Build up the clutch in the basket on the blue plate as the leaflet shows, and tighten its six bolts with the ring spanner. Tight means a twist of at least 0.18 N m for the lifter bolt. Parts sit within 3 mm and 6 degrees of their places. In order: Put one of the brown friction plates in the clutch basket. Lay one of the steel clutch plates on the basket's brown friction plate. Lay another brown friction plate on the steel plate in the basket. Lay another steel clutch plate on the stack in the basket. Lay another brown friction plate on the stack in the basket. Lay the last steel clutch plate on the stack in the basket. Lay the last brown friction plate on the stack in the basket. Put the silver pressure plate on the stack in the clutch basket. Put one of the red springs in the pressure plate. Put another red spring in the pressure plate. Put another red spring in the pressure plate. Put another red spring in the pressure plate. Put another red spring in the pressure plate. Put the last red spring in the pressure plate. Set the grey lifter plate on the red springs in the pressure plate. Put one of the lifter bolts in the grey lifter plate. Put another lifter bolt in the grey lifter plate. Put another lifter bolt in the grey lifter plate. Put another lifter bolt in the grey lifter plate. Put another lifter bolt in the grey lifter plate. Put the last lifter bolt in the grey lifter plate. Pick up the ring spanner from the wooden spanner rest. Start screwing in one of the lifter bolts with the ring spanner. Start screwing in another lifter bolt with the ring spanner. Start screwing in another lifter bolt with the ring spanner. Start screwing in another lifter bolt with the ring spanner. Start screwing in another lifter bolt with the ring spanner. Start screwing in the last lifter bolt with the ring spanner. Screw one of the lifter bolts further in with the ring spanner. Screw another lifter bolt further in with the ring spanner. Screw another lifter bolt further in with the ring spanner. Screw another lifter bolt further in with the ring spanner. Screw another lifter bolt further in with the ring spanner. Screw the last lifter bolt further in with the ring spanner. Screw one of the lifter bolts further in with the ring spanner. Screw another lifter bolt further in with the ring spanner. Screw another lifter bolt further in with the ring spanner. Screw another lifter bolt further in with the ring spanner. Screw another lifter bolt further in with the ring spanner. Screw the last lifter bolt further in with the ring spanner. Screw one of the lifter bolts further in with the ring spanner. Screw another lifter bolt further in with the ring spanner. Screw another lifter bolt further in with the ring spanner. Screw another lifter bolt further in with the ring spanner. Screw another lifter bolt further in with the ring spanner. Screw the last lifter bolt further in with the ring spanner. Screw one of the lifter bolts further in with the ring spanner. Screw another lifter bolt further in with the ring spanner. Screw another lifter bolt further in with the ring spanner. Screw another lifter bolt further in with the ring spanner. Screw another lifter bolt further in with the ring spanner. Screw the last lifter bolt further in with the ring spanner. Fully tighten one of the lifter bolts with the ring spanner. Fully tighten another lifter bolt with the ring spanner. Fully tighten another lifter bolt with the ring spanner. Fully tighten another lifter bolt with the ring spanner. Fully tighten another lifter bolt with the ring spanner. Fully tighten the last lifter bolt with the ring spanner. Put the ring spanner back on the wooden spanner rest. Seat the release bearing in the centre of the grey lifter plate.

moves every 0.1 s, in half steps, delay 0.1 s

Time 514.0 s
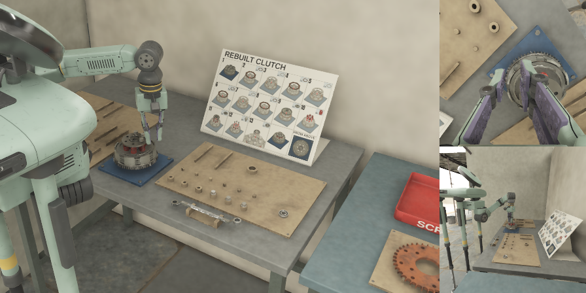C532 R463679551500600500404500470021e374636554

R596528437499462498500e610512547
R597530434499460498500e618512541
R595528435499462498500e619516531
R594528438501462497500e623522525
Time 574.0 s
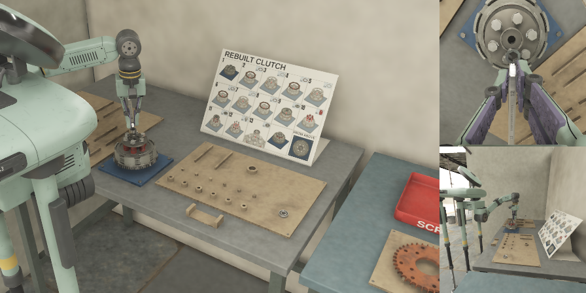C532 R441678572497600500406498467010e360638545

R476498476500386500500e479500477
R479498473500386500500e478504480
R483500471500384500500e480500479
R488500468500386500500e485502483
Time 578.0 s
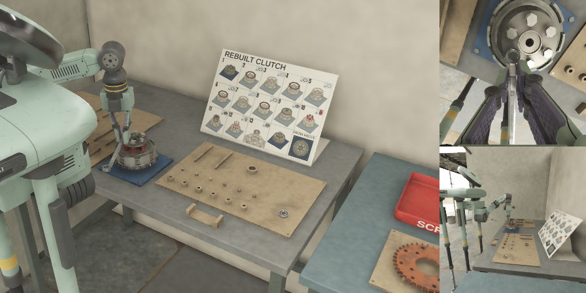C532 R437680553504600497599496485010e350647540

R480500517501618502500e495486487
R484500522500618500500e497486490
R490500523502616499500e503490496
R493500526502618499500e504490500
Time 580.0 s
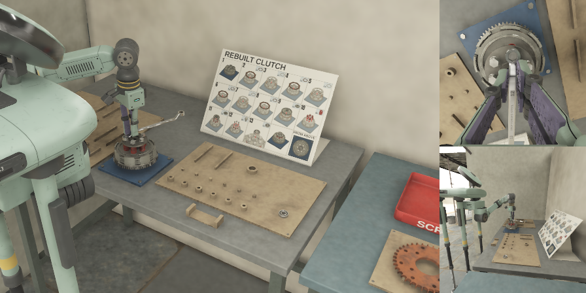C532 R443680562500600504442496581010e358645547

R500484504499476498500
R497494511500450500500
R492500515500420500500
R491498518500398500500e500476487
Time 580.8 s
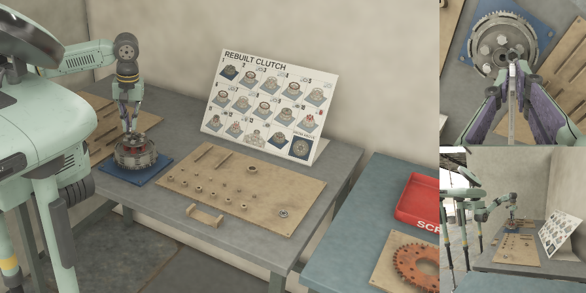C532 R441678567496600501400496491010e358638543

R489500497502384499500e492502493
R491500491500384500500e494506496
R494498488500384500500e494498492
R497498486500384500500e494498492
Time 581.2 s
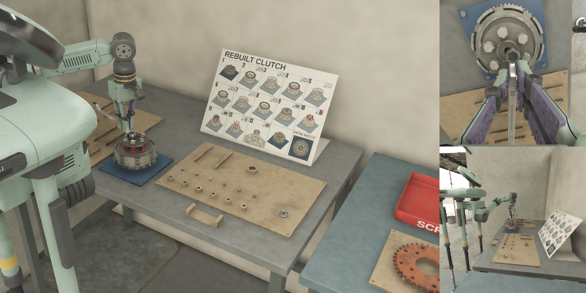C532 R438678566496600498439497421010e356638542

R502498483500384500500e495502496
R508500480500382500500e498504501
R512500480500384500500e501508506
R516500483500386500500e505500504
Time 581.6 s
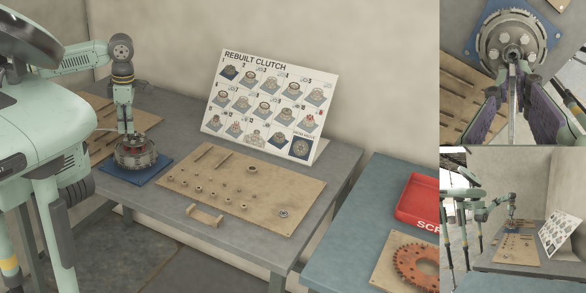C532 R439678562499600497517497402010e355638541

R522500486500384500500e509494504
R528500488498384501500e513492507
R531498491498384501500e518500518
R531500495500386500500e520498517
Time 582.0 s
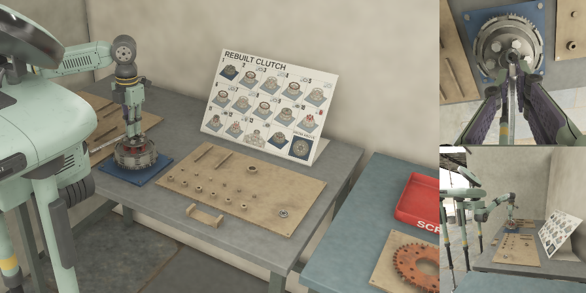C532 R444678559502600497584497446010e357638542

R534498501500384500500e522498520
R536500504498382501500e527490518
R537500510496384506500e541488526
R535500516495384512500e550486531
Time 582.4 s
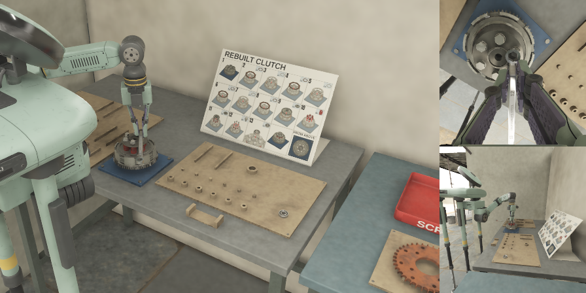C532 R451678559503600498597497525010e361637545

R530498523491382514500e549494533
R521500523489390510500e535486516
R512502523487408509500e521478501
R506502520488432506500e515490503
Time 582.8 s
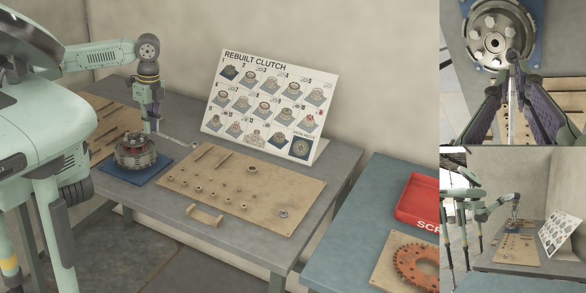C532 R457678564498600492549508587010e370634551

R504504512493464504500e505516513
R501506502e501526515
R499504494502498499500
R497502490505500497500
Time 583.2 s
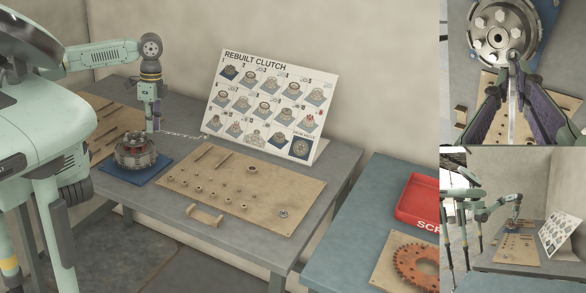C532 R457679566497599487528513595010e372635552

R497502490519500493500
R497502490529500490500
R498500492522500491500
hold
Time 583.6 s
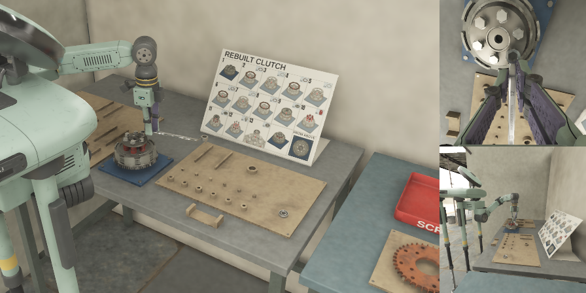C532 R456680564503600504528496596010e367634548

hold
R497500495497522499500
R492502488499550498500
R486502485499582498500e490556523
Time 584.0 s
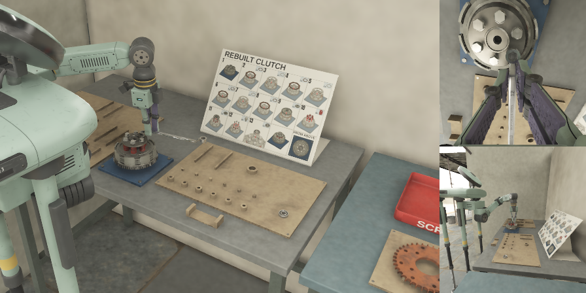C532 R456680563504600503538496593010e366635548

R481502485498602501500e493568530
R477502487498616501500e492546515
R476502492499616503500e485508492
R474500498501618502500e483496484
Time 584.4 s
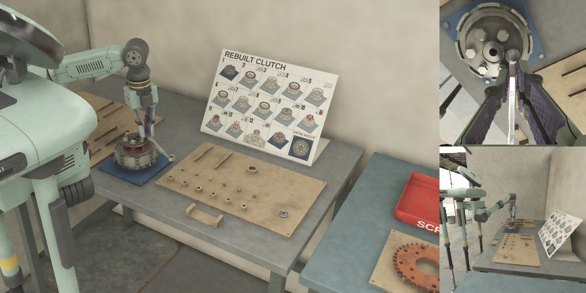C532 R453680560505600500590495544010e364646552

R474500502501616502500e486504491
R475500508501616502500e488498490
R478500514501618502500e491494491
R481500519501616502500e495488491
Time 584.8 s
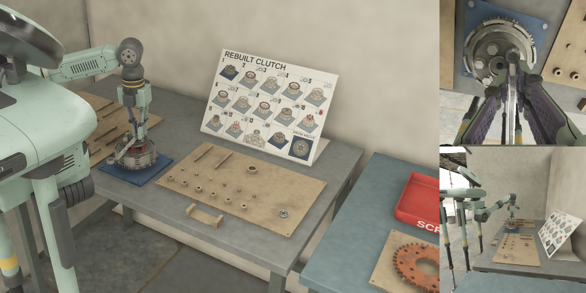C532 R448680560503600496593496463010e361646550

R484500522500616500500e497484490
R490500525502616499500e502486495
R495500525502616499500e508492503
R500500527502618499500e513494507
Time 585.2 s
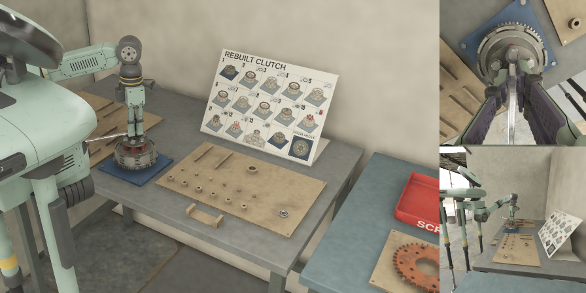C532 R444680564499600495536495407010e360644548

R507500526502618499500e513488504
R513500525502618499500e516494510
R517500520502618499500e518498513
R521500519501618497500e518498513
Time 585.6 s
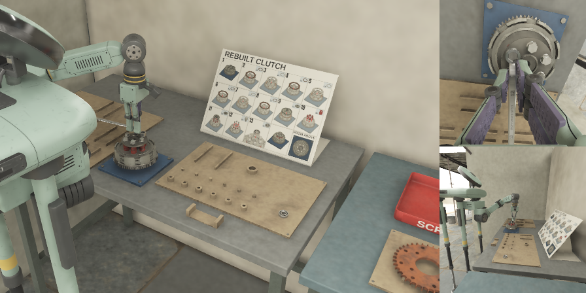C532 R445680569495600497454495411010e363643550

R524500512501618497500e516502514
R527500509499618498500e516496510
R529500503499618498500e519506515
R528500497499618498500e514502511
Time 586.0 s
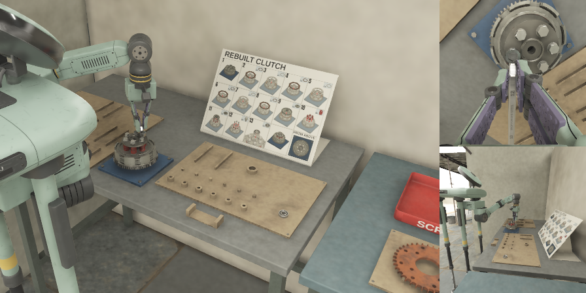C532 R450680572495600502401495484010e367643553

R527500491499620498500e512504510
R524500485499618498500e507502505
R522500482497614499500e509518513
R517500485497594499500e508516512
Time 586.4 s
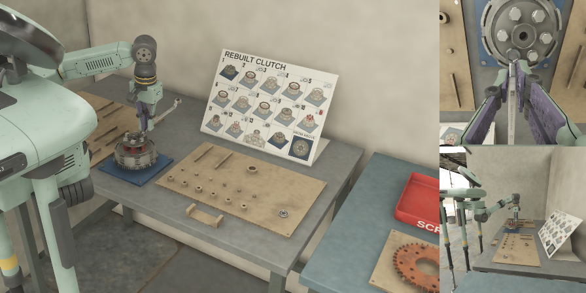C532 R454680571498600506416495554010e369643555

R511498487497570499500e503498501
R505490493e498484492
R501484497499502498500e500482491
R496488502497472499500e499480489
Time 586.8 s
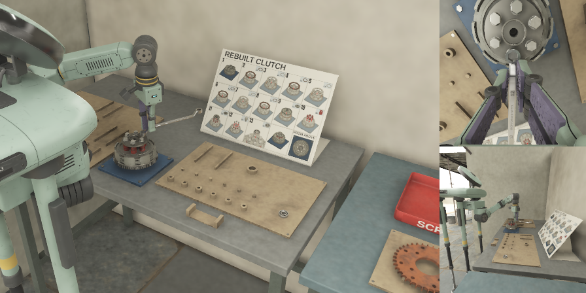C532 R456679569500600505444496583010e370644555

R492494506500448500500
R487498509500418500500e493474481
R481498507500394500500
R477500503500384500500e487478480
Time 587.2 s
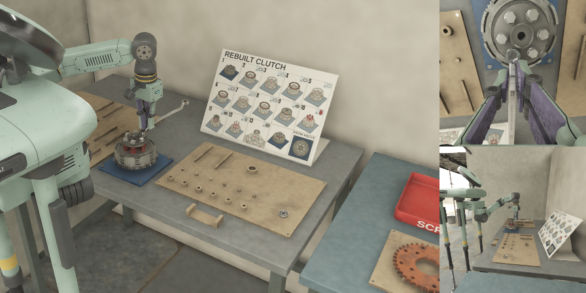C532 R454678570498600504414496551010e369639552

R475500499502378499500e485488483
R474500493501382497500e485500488
R476498488500380500500e482508491
R477498482500378500500e482508491
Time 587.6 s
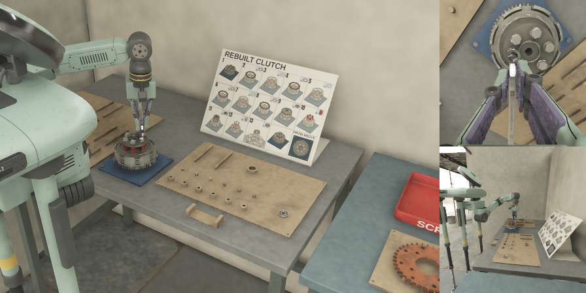C532 R449678570496600501405497468010e366636548

R480500479500382500500e484508490
R483500475500382500500e482504487
R487500471500378500500e483506489
R492498468500378500500e484500486
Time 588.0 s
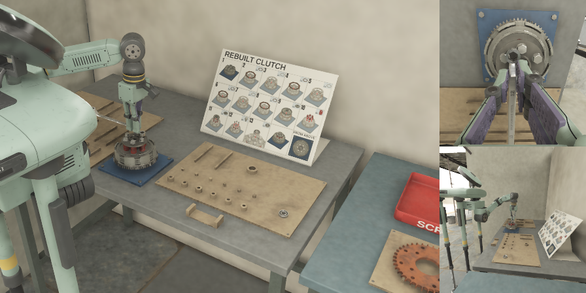C532 R445678565497600498461497408010e362637546

R499500467500380500500e487500489
R504500469498380501500e492500493
R509500473498384501500e496502497
R514498475498384501500e501504502
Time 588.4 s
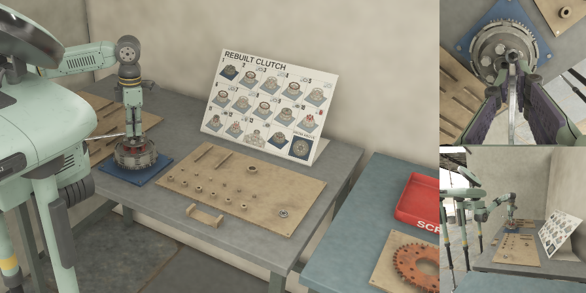C532 R445678558500600496545496411010e359638544

R517498476500388500500e503504505
R521500480500386500500e505500506
R523500484500382500500e509492504
R525500492498382505500e523492515
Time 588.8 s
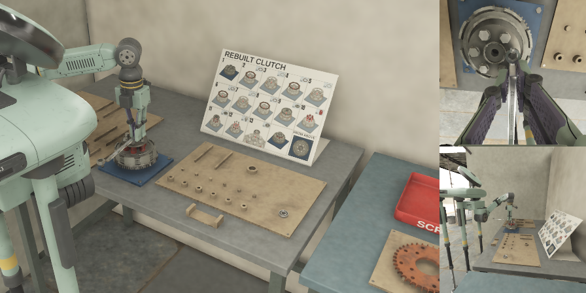C532 R448678554503600497595496470010e359638544

R528498497498384510500e538484521
R530500505494384514500e547480525
R527498513492380515500e546486528
R521500519489392514500e538496526
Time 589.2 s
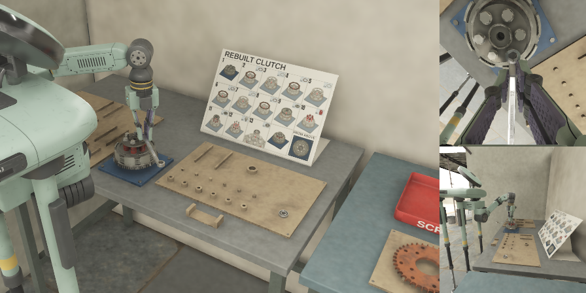C532 R454678554498600496587504550010e366635547

R515504520488416511500e527492513
R509506513490448507500e514488502
R503506505
R499504498
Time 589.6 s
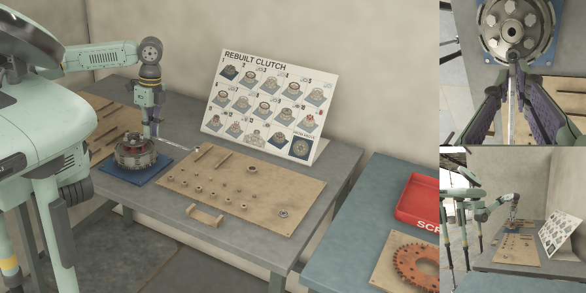C532 R457679557495599487549514586010e372633551

R496502493503500496500
R495502491513500491500e475518495
R495504489526500485500e461536495
R496502493523500484500e463534494
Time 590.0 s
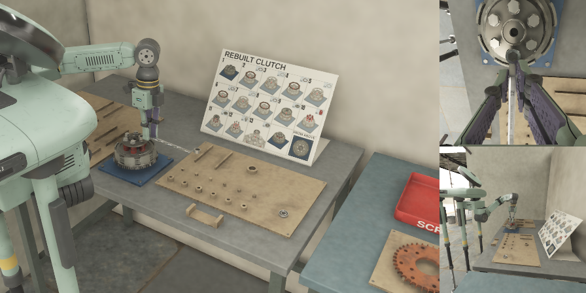C532 R456680556500600497550502587011e368636550

R498500496511500490500e479518495
hold
hold
R499500498500504500500
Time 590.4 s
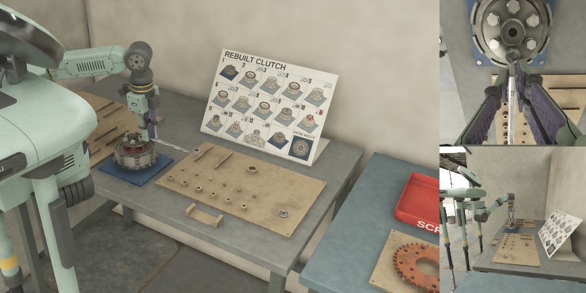C532 R456680556504600502550496587011e365638549

R495500494501524497500
R489502492500550496500
R481502489498582496500
R478502491498606501500e492548515
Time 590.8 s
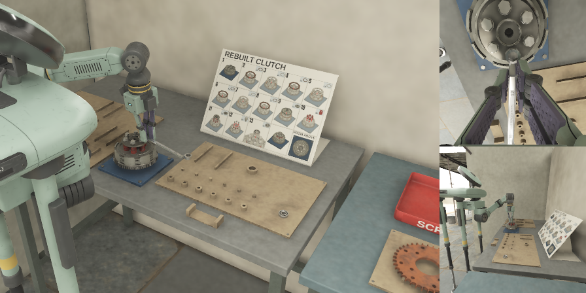C532 R455680554507600502569494572011e364642550

R475500495499616503500e490524503
R475500499501616502500e488508495
R473500505500618500500e490506494
R476500510501618502500e493502495
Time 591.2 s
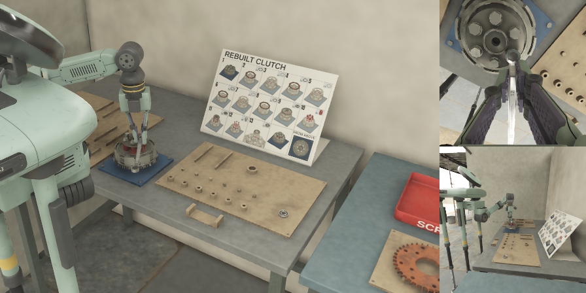C532 R450680553506600496600494498011e361649551

R479500515501618502500e497494495
R483500520503616501500e499488494
R487500523502616499500e501482493
R493500526502616499500e504480495
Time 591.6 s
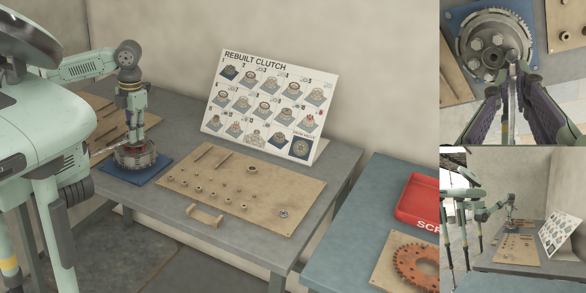C532 R445680555500600493565494424011e360649550

R499500528502618499500e506474495
R503500528504622498500e509474495
R509500527503622496500e513476498
R515500524501622497500e518490509
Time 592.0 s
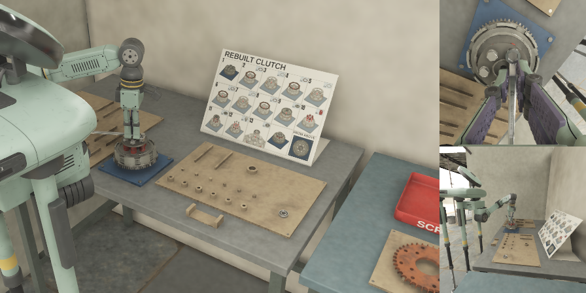C532 R444680560495600495486495401011e361645550

R522500520501624497500e523494513
R526500516501626497500e519492511
R527500509501624497500e519494511
R529500503501626497500e517500511
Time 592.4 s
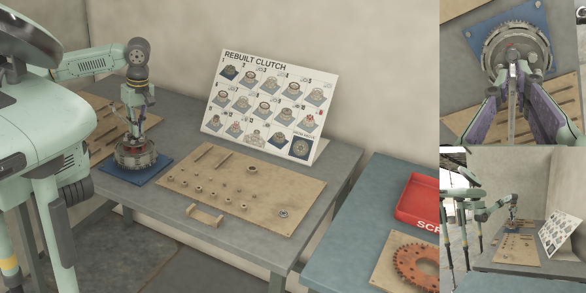C532 R447680564493600500415494447011e365643551

R529500496499626498500e514502511
R529500490499622498500e514510513
R526500485497624499500e509506509
R522500482497622499500e507512510
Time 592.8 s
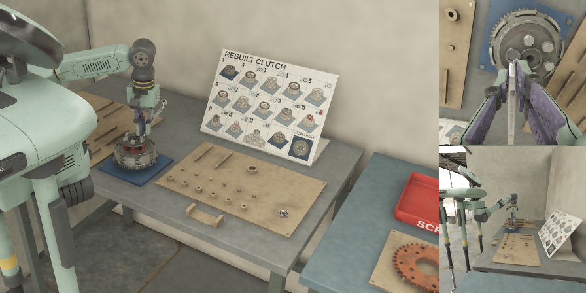C532 R453680565496600507406494533011e368643554

R518500482497606499500e501504502
R512498485497582499500e502508504
R506494490497548499500e502506504
R503486496497518499500
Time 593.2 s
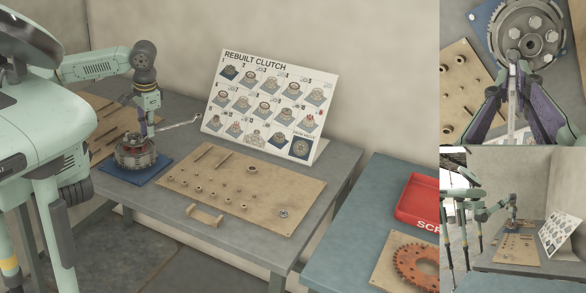C532 R456680562500600507448495585010e369644555

R498484501499484498500
R493490508500460500500
R483496515500430500500
R477498521500404500500e484468472
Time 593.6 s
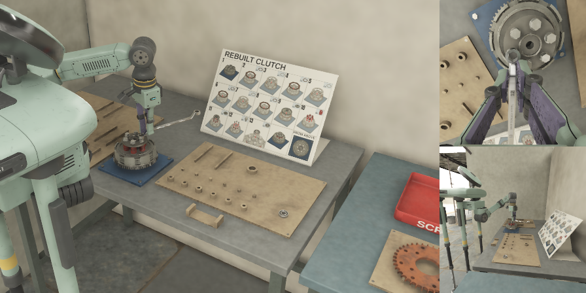C532 R455678563499600506436495577010e369643554

R472498519502390499500
R466500517502382499500e480480474
R465500511502384499500e482502487
R465500507500384500500e480504488
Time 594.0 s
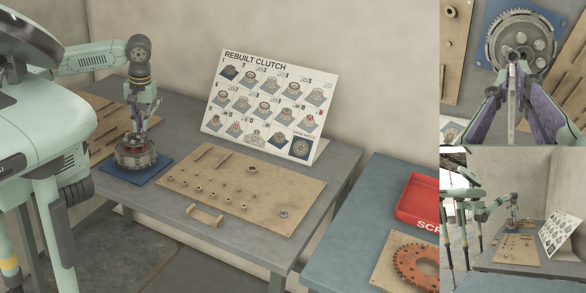C532 R448678567495600504400495498010e364637548

R466500499500386500500e480506488
R468498494500386500500e478504484
R470500490500382500500e477500478
R474498489500382500500e478500480
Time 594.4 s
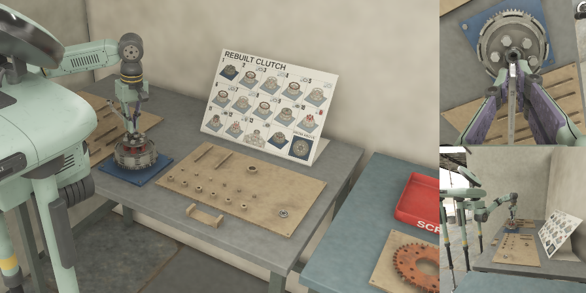C532 R442678566494600499427495432010e361638545

R478498484500384500500e478506484
R482500482500384500500e477500478
R486500482500384500500e483500480
R493500481498384501500e485502483
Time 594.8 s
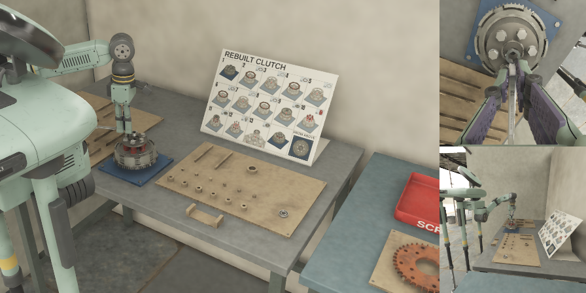C532 R438678563497600495500495400010e356638541

R498500483498382501500e487504489
R502500486498384501500e488504490
R507498487500382500500e493506495
R509498491500382500500e495502496
